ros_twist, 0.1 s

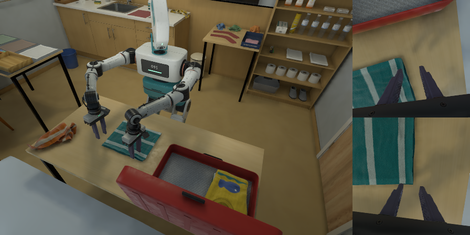R 615 -125 99, 9 2 -100, 99 -13 9, 41. L 649 133 99, 8 -3 -100, 99 -13 9, 43. Base. Camera 1154 561 968, -68 -27 -69, -39 92 3

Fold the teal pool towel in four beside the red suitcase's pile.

right_twist: {linear: {x: -0.079, y: 0.005, z: 0.008}, angular: {x: -0.01, y: 0.04, z: -0.24}}
right_gripper: {position: 0.044}
left_twist: {linear: {x: -0.006, y: -0.023, z: 0.002}, angular: {x: 0.01, y: 0.01, z: -0.25}}
left_gripper: {position: 0.043}
cmd_vel: {linear: {x: 0.000, y: 0.000}, angular: {z: 0.00}}
